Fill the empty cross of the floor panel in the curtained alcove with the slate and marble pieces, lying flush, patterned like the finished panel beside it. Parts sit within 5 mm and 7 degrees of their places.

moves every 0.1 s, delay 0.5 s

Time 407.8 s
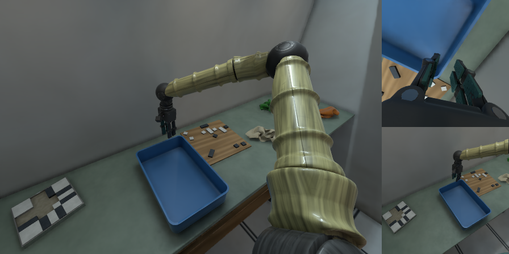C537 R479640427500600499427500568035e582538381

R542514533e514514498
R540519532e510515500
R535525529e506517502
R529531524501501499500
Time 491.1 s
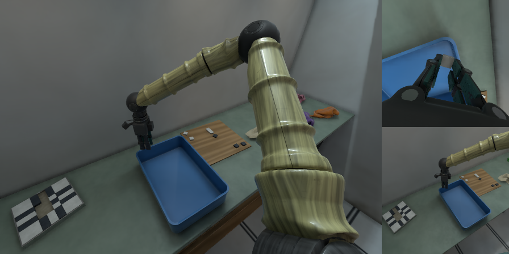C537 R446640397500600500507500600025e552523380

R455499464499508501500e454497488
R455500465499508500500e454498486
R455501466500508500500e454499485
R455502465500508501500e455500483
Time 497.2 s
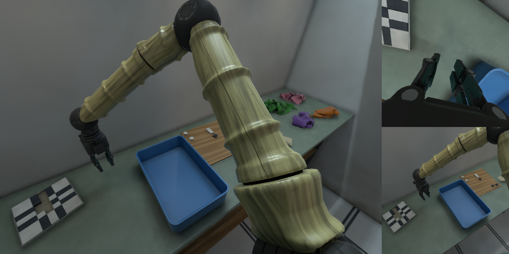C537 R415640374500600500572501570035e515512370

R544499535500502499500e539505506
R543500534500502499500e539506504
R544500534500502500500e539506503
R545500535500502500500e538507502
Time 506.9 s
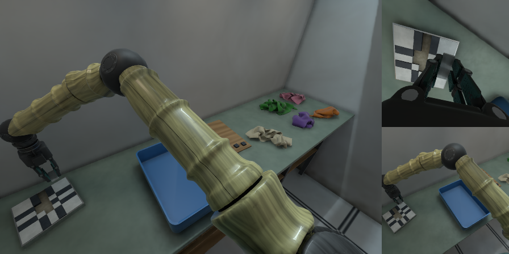C537 R351648357501600499566500575025e459539350

R498516498
R499509500
R500505500
hold
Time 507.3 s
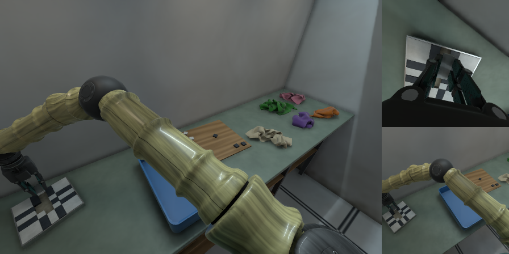C537 R339660350500600500565500576025e448552344

R501500500
hold
hold
hold
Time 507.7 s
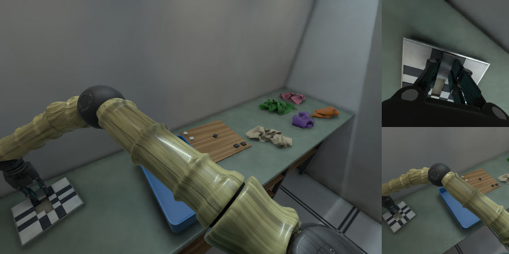C537 R339665350500600500564500577025e447555343

hold
hold
R501500501
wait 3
R500501499
R500503500
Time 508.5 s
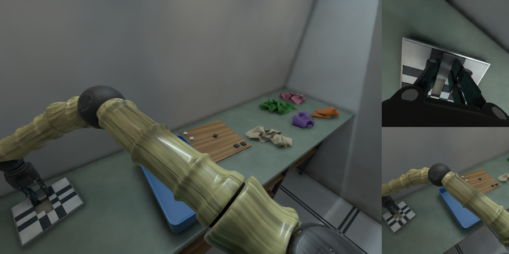C537 R339665350500600500564500577025e447555343

R500504500
R500504500
R500503500
R500502500
hold
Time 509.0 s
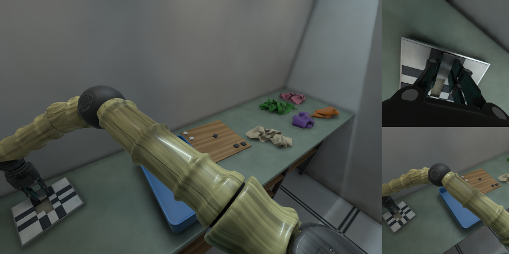C537 R339666350500600500564500577025e447555343

hold
R500500500500500500510
hold
R500499500
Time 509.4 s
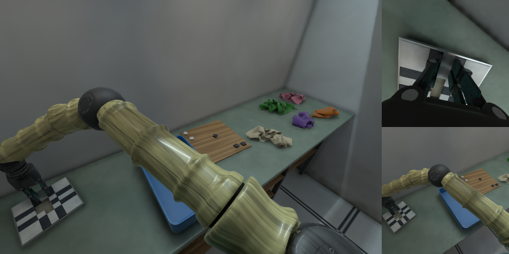C537 R339668350500600500564500577025e447556343

R500497499
R501493500
R502489500500499500500
R505482501
R510475503500499500500e512479507
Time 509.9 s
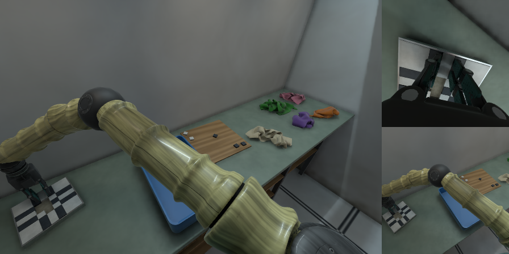C537 R339668350500600500564500577036e447556343

R520469507500498500500e519472513
R532467512500497500500e530465519
R541470516500497500500e536465523
R546476519499497499500
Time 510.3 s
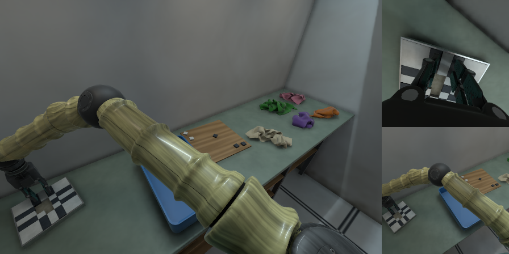C537 R340664350500600500564500577036e448552344

R548482521499496499500
R549486522500496499500e542476522
R550489522500497499500e543480522
R549491524499497500500e543483520
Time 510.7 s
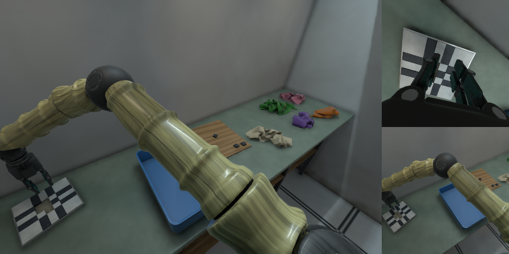C537 R348653353499600501562500579036e456542349

R549493525499497500500e543485519
R549495526500497499500e543488518
R548495527500497499500e543491517
R548497527500497499500e543493515
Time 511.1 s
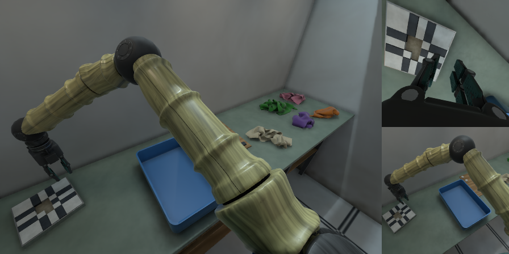C537 R368644362500600501557500582036e474529358

R548498528500497499500e543495514
R547499529500497499500e543497513
R547499530500497499500e542499512
R546499531500497499500e542500511
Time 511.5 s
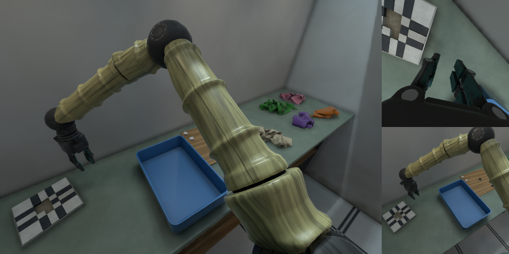C537 R392641374499600500553500585036e498521369

R545500531500497500500e541502510
R544501532500497500500e540503509
R543500533500497499500e540505508
R543499534500497499500e539506507
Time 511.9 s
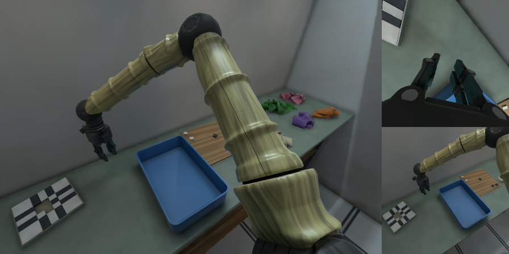C537 R413640387500600500549500587036e517519374

R543500534500497500500e538506505
R542499535501497500500e536507504
R542500536501496499500e535509504
R540500536500497499500e532510503
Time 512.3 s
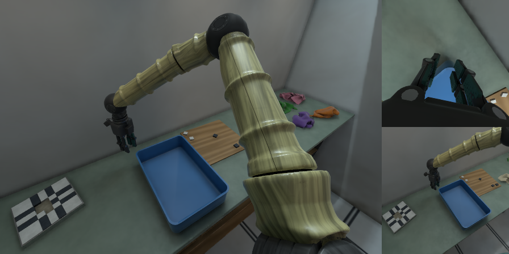C537 R432640401500600500545500589036e535521379

R539500537500497499500e530511502
R539500538500497500500e529511502
R539499538501497500500e526511502
R539500539501497499500e523511501
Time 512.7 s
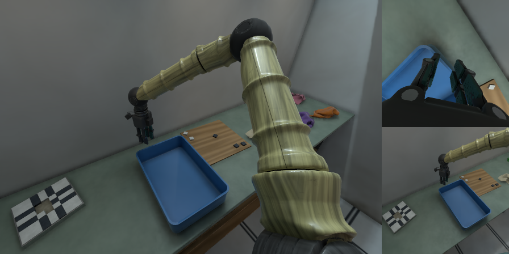C537 R451640416500600500540500591036e552524381

R537500539500497499500e519513502
R536500540500497500500e517513502
R533507539501497500500e512515503
R531518536501497499500e507521506
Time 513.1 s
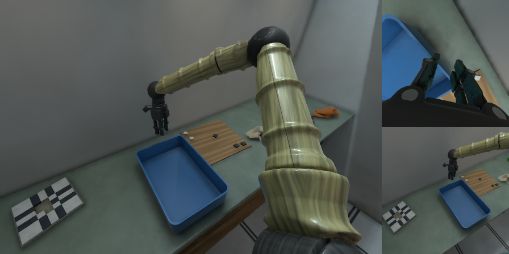C537 R468640432499600499536501593036e565529382

R524530529501497499500e501523508
R516540520501497500500
R509542511501497500500
R503536505501498500500
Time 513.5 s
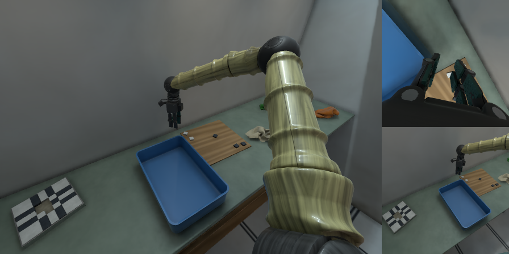C537 R485641450500600499531501595036e572536383

R500527501501498500500
R500519499
R500512499e499508502
R499507499e500506501
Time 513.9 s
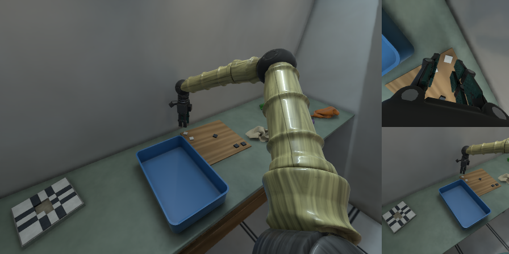C537 R494655461500600499527501596036e571546386

hold
hold
R500499499
hold
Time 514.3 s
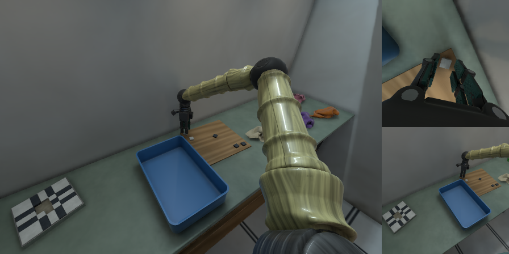C537 R495666462500600500525500597036e569550388

hold
R500502500
R501505500
R500506500
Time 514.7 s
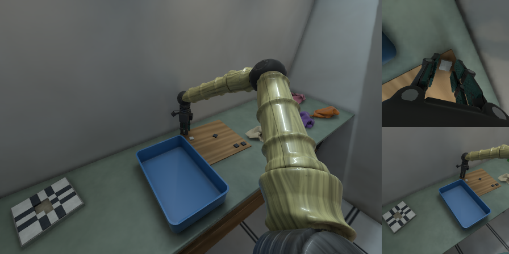C537 R495667462500600500525500597036e569551388

R500506500
R499504499
R500502499
hold
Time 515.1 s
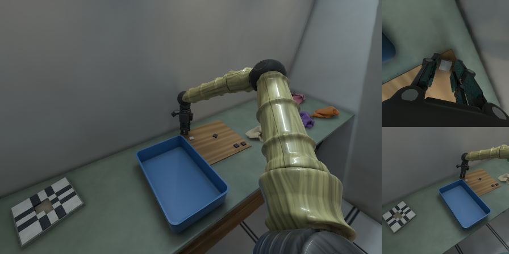C537 R495668462500600500525500597036e569551388

R500500500500500500485
hold
R499500499
hold
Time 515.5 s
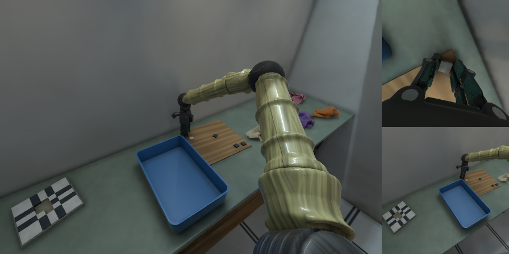C537 R495670462500600500525500597036e569552388

hold
R500500500500500500494
hold
hold
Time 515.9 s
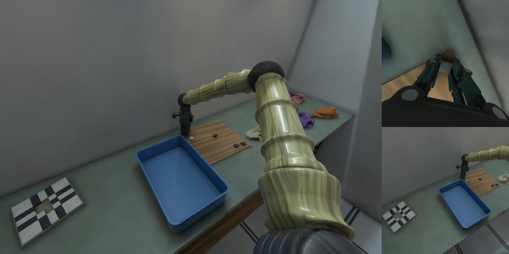C537 R495671462500600500525500597025e568552388

R500493499
R499486499
R498475498500501500500
R497466496e508485495
R492456491500502500500e508479493
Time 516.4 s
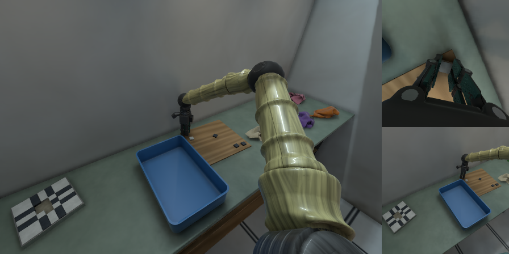C537 R495671463500600500525500597025e568552388

R485453484500503500500e504474492
R476457475500504499500e498473492
R469466469499503499500e493476493
R464477464499503500500e488480495
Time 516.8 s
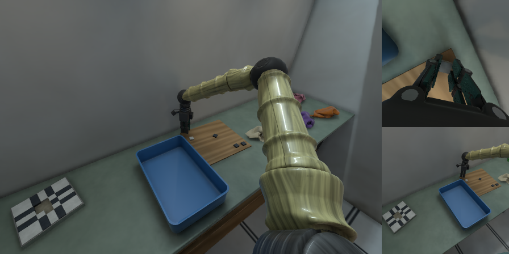C537 R495661462500600500526500597025e571547387

R461486462499503500500e484482496
R461494461500503500500e480485498
R459498461500503500500e477487498
R459499461499503500500e474488498
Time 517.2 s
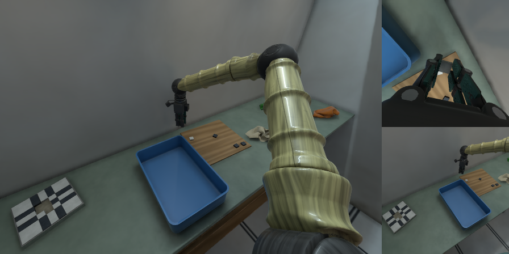C537 R485643452500600501530499595025e571536383

R459499461499503500500e472489498
R459500461500503501500e471489498
R459500461500503501500e469490497
R458499462499504500500e466491496
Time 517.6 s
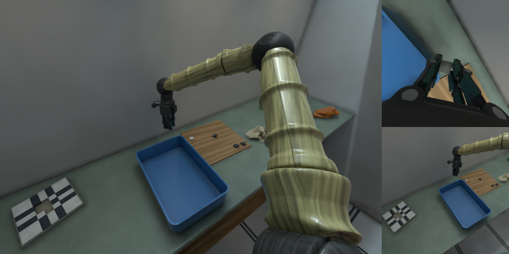C537 R469640436500600501535499594025e562529382

R457499463499504500500e465493496
R457500463500503500500e464493495
R458500463500503501500e463493493
R457499464500503501500e462494492
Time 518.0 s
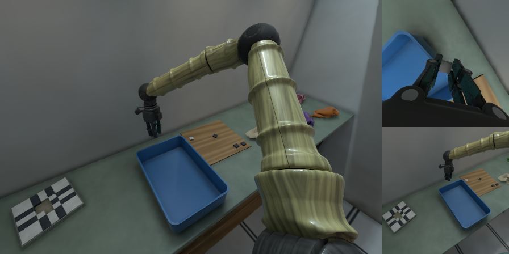C537 R451640419500600501539499592025e549524381

R457499464500503500500e461495491
R457500464500503500500e460496490
R456500465499503501500e460498489
R456500465499503501500e460499488
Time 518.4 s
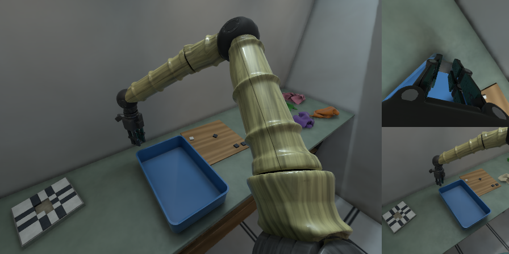C537 R435640405501600500544499590025e537521379

R456500466500503500500e460501487
R456500466500503500500e459502485
R455501466500503501500e459503484
R455502466500503501500e459505483
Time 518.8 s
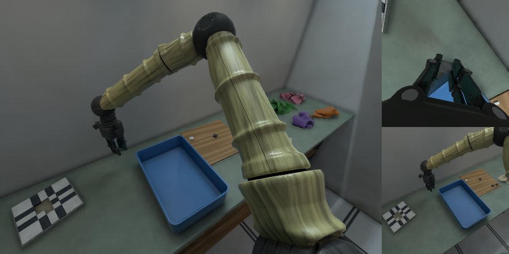C537 R416640389501600500548499588025e519519375

R456504467500503500500e459507482
R455506467500503500500e459510481
R454506468500503501500e459511480
R455509468500503501500e460514479
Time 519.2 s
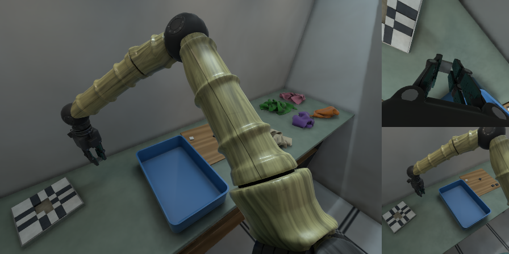C537 R394640373501600500552500585025e497519367

R456511469500503501500e460517479
R456515470500503501500e460521478
R457518472500503501500e460524477
R461524474500503500500e464528478
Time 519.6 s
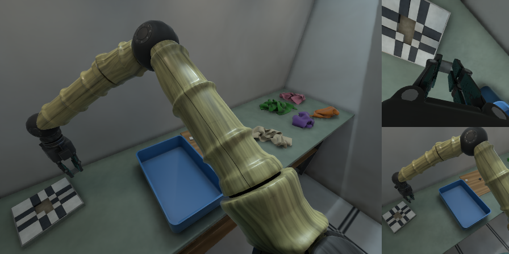C537 R377642360501600500556500583025e483522361

R467528479501503501500e469528481
R477530486501503501500
R486528492
R494521496500501501500
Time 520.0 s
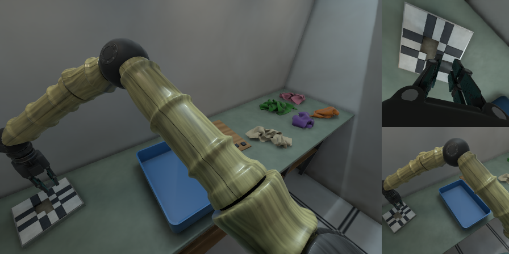C537 R355649345501600499560500580025e460533349

R498515499500501501500
R500509501
R501505500
R500502500
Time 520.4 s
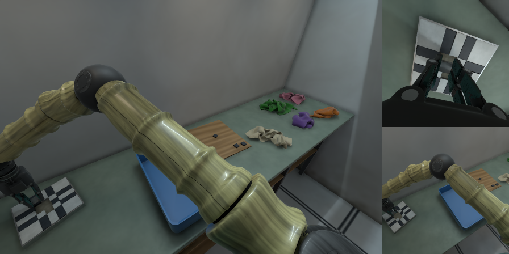C537 R344661338501600500563500577025e449545342

R500500500
hold
hold
R500501500
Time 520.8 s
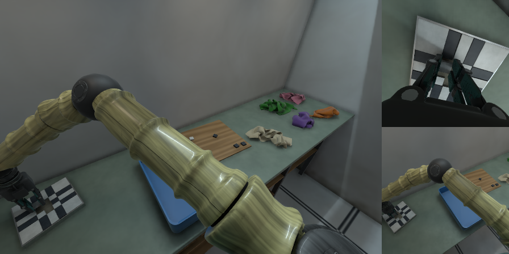C537 R344666338500600500564500577025e448547341

R501503500
R501504500
R500503500500501500500
R498502499
R497501499
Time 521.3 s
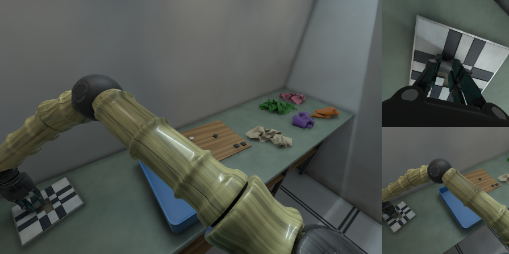C537 R344666338500600500564500577025e448547341

hold
R500501500
hold
hold
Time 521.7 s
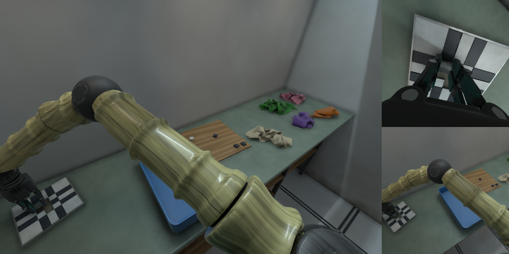C537 R344668338500600500565500576025e447548341

hold
hold
hold
hold
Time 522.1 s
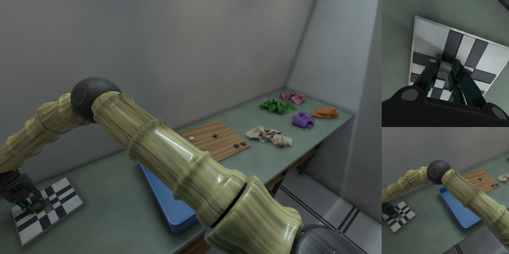C537 R343668338500600500565500576025e447549341

R500500499500500500510
R500499499
hold
R500497500
R500494500e501499502
R501489501e504495503
R504483502500499500500e506489503
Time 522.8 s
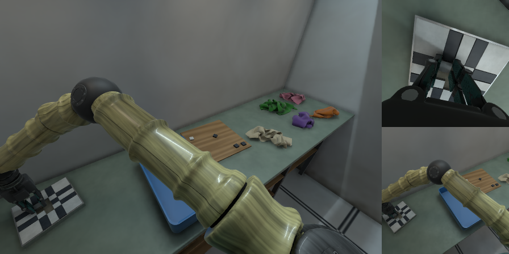C537 R343668338500600500565500576034e447549341

R509475505e510481505
R517469510500499500500e518474510
R527467516500499500500e527469516
R536470521500499500500e534468520
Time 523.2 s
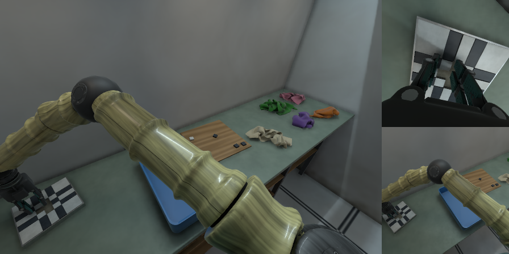C537 R343666337500600500565500576035e447548341

R542475525e538470522
R544481526499498499500e539475522
R545486527e539480522
R546489528500499499500e541482521
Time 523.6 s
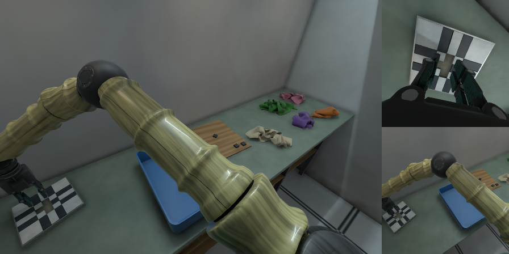C537 R351653342500600500563500577035e456536346

R547492527500499499500e541484520
R548493527500498499500e541486519
R547494528e542488518
R546496528500499500500e541490516
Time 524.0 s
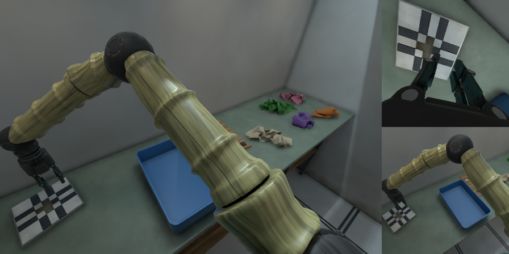C537 R366645351500600500562500579035e468527353

R547498528500499500500e542491515
R547497528500498499500e542493514
R547498528e542496514
R546499528500499499500e542497512
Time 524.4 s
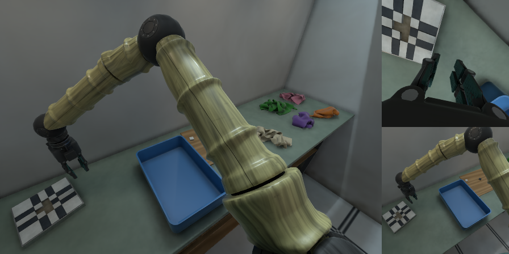C537 R387641363500600500560500580035e486519362

R547500527e542498511
R547500527500499499500
R547500527500498500500
R546500527e544501507
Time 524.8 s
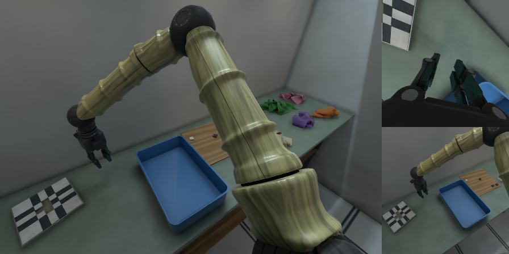C537 R410640377500600500558500581035e510515370

R546500528500499499500e543504507
R546500528500499499500e543504505
R547500527500499499500e543504503
R547499527500498499500e542505502
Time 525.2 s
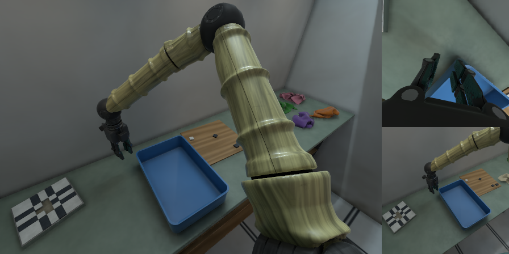C537 R428640388500600500557500582035e524514373

R547499528e542506501
R546500527501499500500e541506499
R546501527e540508498
R546499527500499499500e539509497
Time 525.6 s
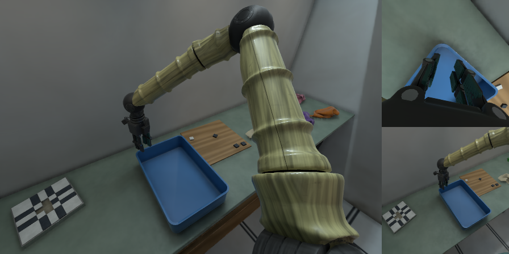C537 R451640401500600500555501583035e548516376

R546499527500498499500e538510497
R546500527e537510496
R547500527e536511495
R546499527500499500500e534511494
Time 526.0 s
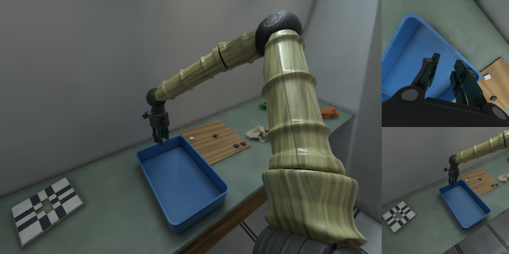C537 R469640412499600500554500584035e563518377

R547500527500498499500e531512494
R546501527501498499500e530512493
R547503527e528514494
R546505527500499500500e526515495
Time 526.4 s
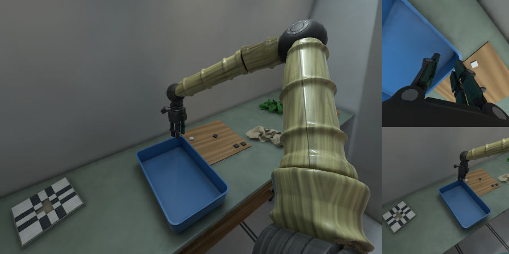C537 R489640424500600500552500585035e580523375

R546508527500499500500e523517496
R544513526501499499500e519517497
R542518525501499499500e515518499
R538524523501498499500e511519501
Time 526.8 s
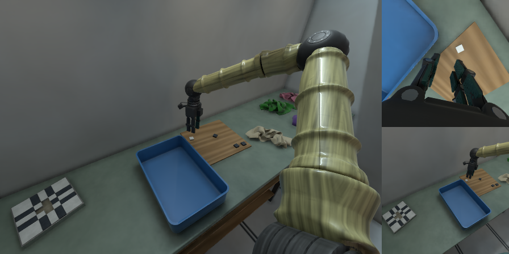C537 R512641438500600500550500587035e598530372

R533531519
R524534514
R514532508500499500500
R507526504
